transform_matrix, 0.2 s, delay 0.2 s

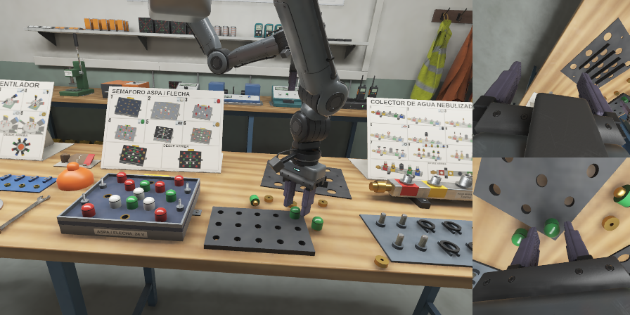R 226 -501 46, 0 0 -100, -42 91 1, 41. L 461 -50 271, 0 0 -100, 0 -100 0, 94. Base. Camera -104 -979 399, 30 88 -38, 95 -30 4
right matrix: -0.909 -0.417 -0.004 0.226 -0.417 0.909 0.004 -0.501 0.002 0.005 -1.000 0.046; gripper: 0.041
left matrix: 1.000 0.000 0.000 0.461 0.000 -1.000 0.000 -0.050 0.000 0.000 -1.000 0.271; gripper: 0.094
base: 0.000 0.000 0.000

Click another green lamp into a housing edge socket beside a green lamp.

right matrix: -0.909 -0.416 -0.004 0.225 -0.416 0.909 0.002 -0.501 0.003 0.004 -1.000 0.030
